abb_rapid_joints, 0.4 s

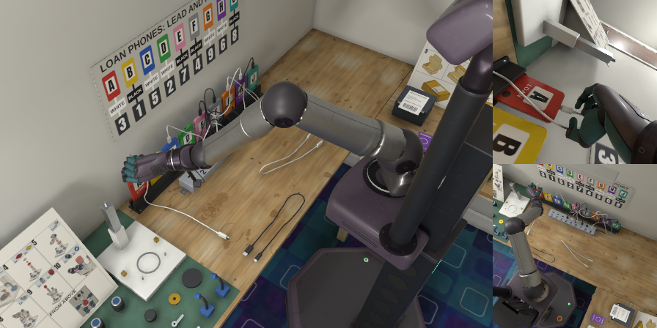R joints -48 60 -18 85 -15 -47 -55, 650 440 181, 96 15 -25, -15 99 3, 9, tips 17 30 107, 18 65 108, 7 43 74, -10 41 63, -22 39 58. Torso joints 685. Base. Camera -175 811 1168, 45 -47 -76, -72 -69 0
MoveAbsJ [-47.9,59.7,-18.0,85.3,-14.7,-46.7,-55.5], vmax, fine, tool0;
g_MoveTo 9.4;
Set_thumb [17.2,29.7,106.7];
Set_index [17.6,64.6,107.8];
Set_middle [6.6,43.5,73.6];
Set_ring [-9.7,41.3,62.8];
Set_little [-21.6,39.5,58.1];
Set_torso [684.9];
Set_base [0.0,0.0,0.0];

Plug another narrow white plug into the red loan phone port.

MoveAbsJ [-46.8,60.0,-17.1,85.0,-14.7,-48.5,-54.0], vmax, fine, tool0;
g_MoveTo 1.9;
Set_thumb [17.2,34.7,106.7];
Set_index [17.6,58.6,107.9];
Set_middle [6.6,43.2,74.6];
Set_ring [-9.7,40.3,66.3];
Set_little [-21.6,39.5,59.1];
